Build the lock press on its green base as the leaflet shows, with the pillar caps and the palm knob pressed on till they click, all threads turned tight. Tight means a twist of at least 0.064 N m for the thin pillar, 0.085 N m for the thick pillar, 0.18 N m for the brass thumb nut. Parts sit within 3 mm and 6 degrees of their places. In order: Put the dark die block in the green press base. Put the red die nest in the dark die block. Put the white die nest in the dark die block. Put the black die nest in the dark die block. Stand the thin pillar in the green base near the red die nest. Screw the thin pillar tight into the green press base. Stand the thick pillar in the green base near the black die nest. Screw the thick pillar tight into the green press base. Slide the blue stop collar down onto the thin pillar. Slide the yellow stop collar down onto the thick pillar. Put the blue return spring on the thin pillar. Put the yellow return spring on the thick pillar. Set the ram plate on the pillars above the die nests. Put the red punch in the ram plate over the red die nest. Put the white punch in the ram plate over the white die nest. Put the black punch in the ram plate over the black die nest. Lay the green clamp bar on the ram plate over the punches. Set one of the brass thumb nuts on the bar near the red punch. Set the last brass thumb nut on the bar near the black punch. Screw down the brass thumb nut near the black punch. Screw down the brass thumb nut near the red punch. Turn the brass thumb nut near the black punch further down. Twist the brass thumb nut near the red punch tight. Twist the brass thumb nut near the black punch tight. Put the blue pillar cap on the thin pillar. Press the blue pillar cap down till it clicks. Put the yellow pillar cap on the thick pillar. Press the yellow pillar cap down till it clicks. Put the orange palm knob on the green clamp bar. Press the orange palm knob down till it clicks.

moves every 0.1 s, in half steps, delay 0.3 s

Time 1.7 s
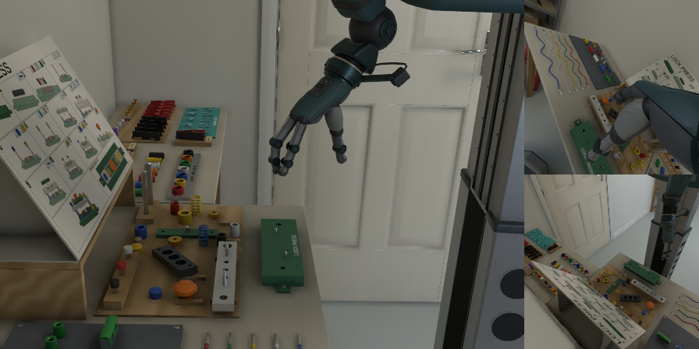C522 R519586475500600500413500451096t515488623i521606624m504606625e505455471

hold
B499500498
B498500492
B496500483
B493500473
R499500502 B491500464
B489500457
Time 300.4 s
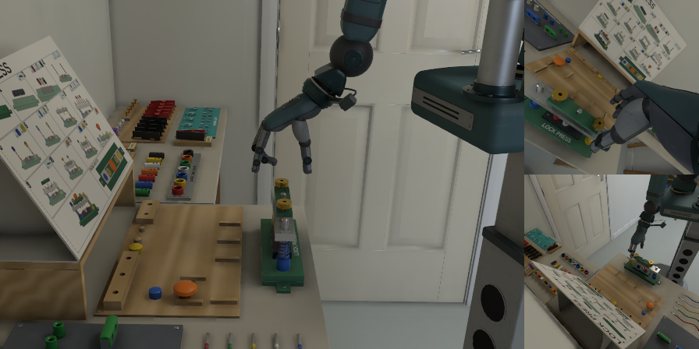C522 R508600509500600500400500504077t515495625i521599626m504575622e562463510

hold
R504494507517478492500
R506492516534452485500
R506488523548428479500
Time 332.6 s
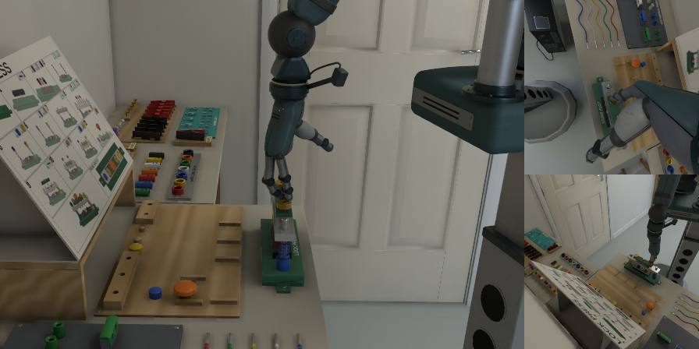C522 R518595491549580535435560453096t515488623i523604625m506607625e560465498

R465500498500382500500
R467500490500380500500
R471500485500380500500
R475498478500380500500
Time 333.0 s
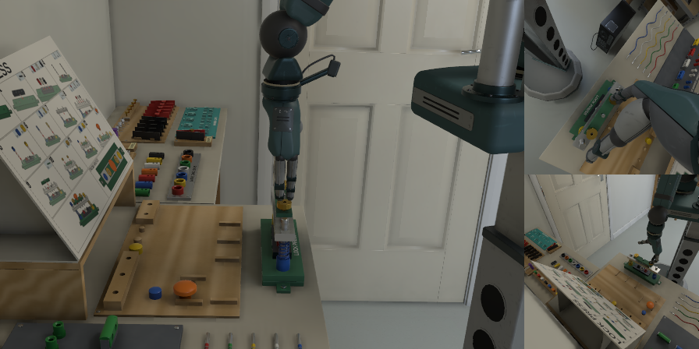C522 R509595495499580560501560420096t515488623i523604625m506607625e559467497

R479500473500380500500
R486504469500382500500
R493508473500404500500
R501508496500486500500
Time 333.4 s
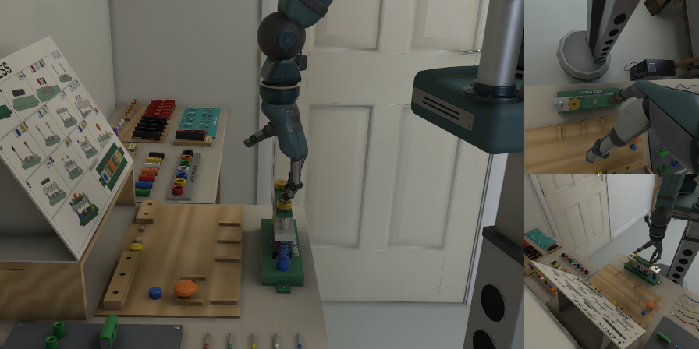C522 R501595492458580543556560443096t515488623i523604625m506607625e559467495

R506506521500570500500
R512504531500612500500
R516504532499622502500
R523504528499624502500m501502501
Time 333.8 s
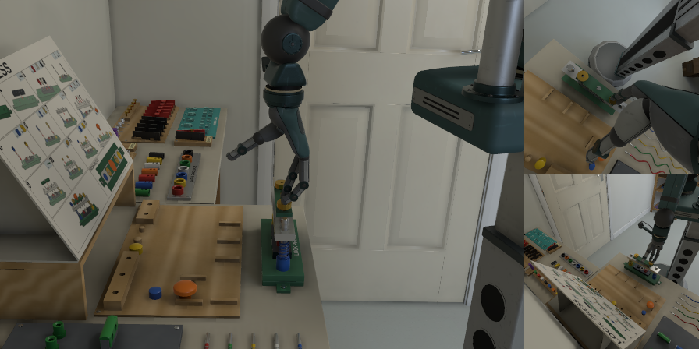C522 R498596486441580507579560490096t515488623i523604625m506605625e559467494

R527506521500622500500
R531506515500622500500
R535506510500622500500m501502501
R535506502500622500500m501502501
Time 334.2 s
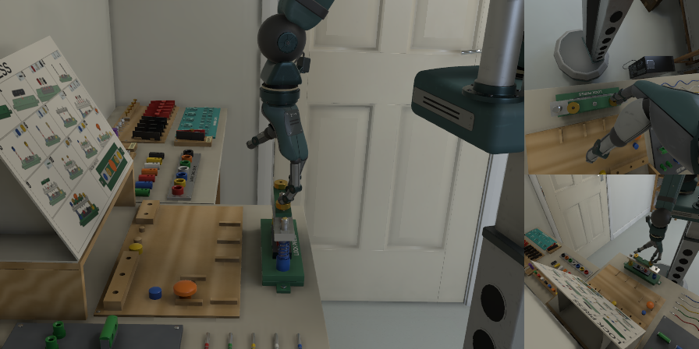C522 R502596492460580545553560440096t515488623i523604625m506606624e558468495

R535506494500620500500
R531506486501620498500
R528506481499620498500
R523506478501618498500
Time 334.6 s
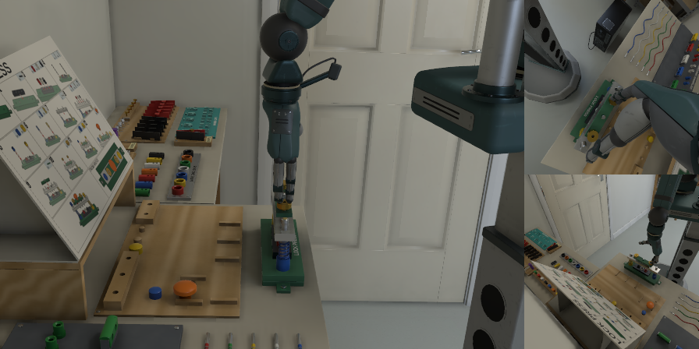C522 R511596494515580558480560423096t515488623i523604625m506606625e559467497

R518506474499616498500
R511504470499616496500
R505504468499614496500
R499506468499614496500
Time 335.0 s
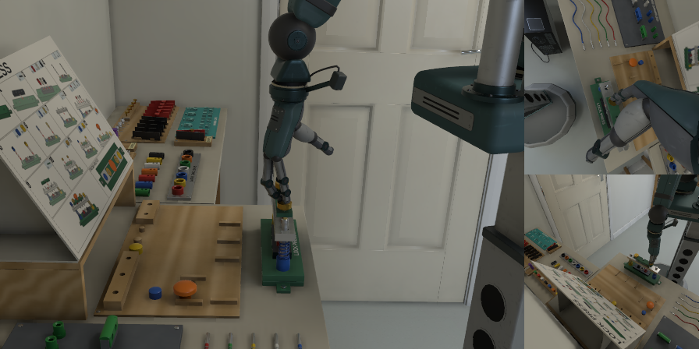C522 R518597489553581527428559464096t515488623i523604625m507606626e560465498

R493506469499614498500
R485506473499614498500
R480506475499614496500
R477506481499612496500
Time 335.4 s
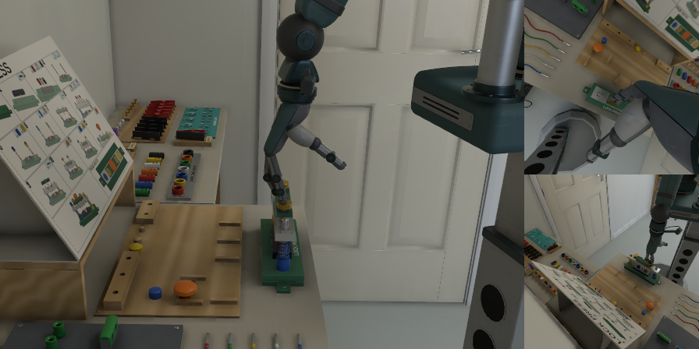C522 R518596481556580479424559527096t515488623i523604625m506606626e561464497

R473506486501612498500m501501499
R471506492500614500500
R467506499500616500500
R467506505500616500500
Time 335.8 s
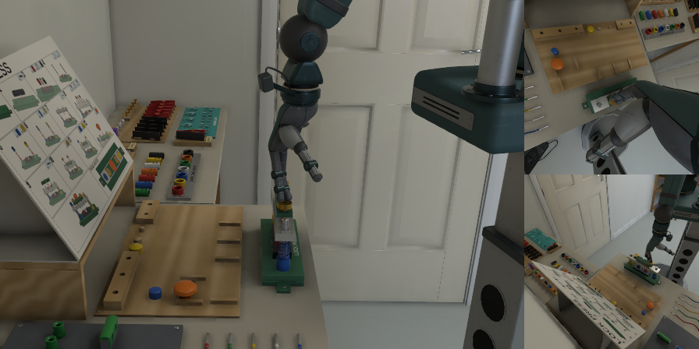C522 R513596475524580445468560573096t515488623i523604625m506607626e562464495

R469504512500616500500m500500501
R474502517500618500500
R479500521499608502500
R488500513499568502500m499500501
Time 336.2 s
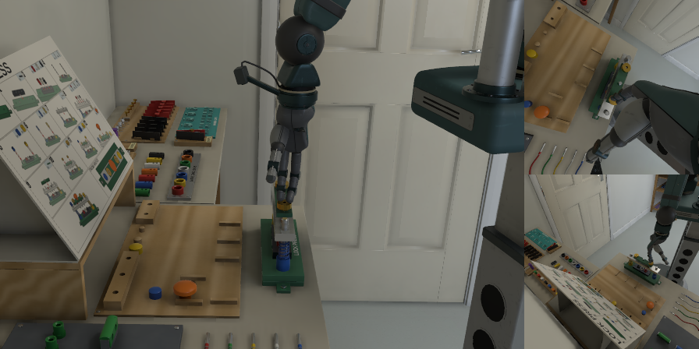C522 R506597475482580443524560576096t515488623i523604625m507607624e561465494

hold
hold
R496502499499502502500
R498502499499500502500
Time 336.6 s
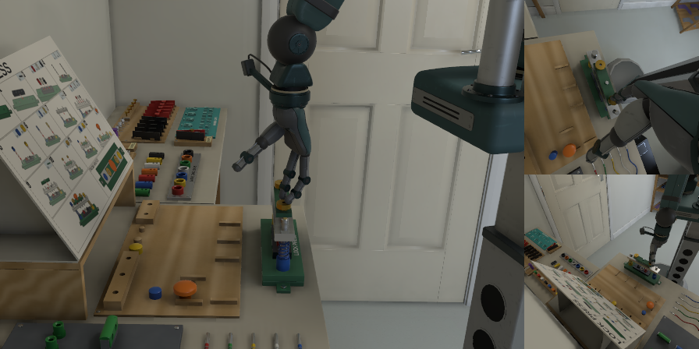C522 R499596480447580473572560536096t515488623i523604625m508607625e560466493

R505500491499464502500m498499500
R513496479499418502500
R521494477499392502500m498499500
R528496481500386500500m500500501
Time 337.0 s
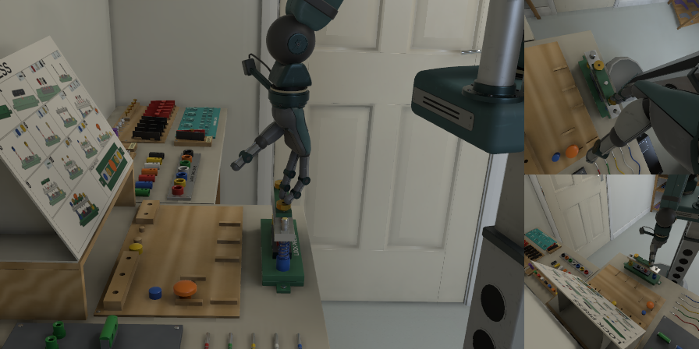C522 R499596480446580474572560535096t515488623i523604625m507607625e560466493

R533498489500386500500m501500500
R531500494500386500500
R531500501500388500500
R531500507500390500500
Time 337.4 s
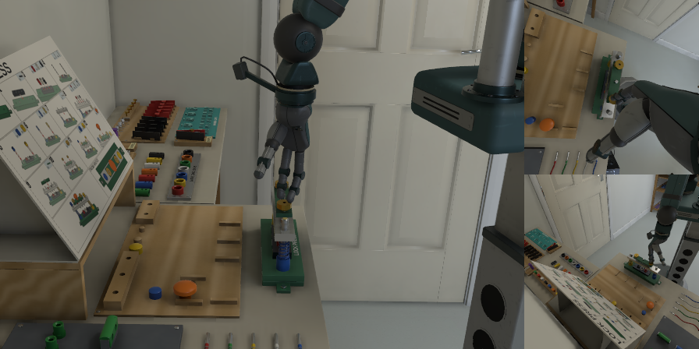C522 R504596475475580445533560573096t515488623i523604625m505606626e562465493

R529500515500390500500
R527500521500390500500
R522500523500388500500
R517500526500388500500
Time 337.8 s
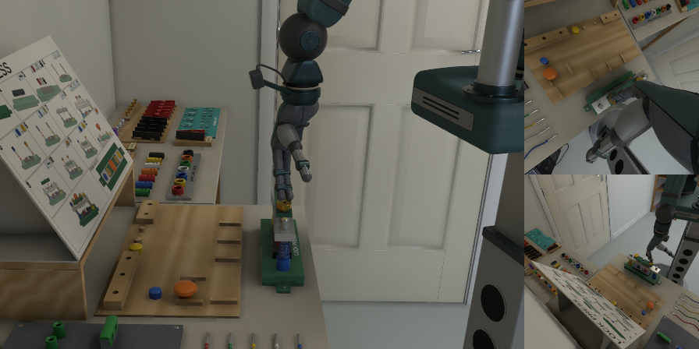C522 R513596474523580444469560574096t515488623i523604625m506606625e562464495

R510500530500388500500
R505500533500388500500
R497500532500388500500
R491500531500386500500
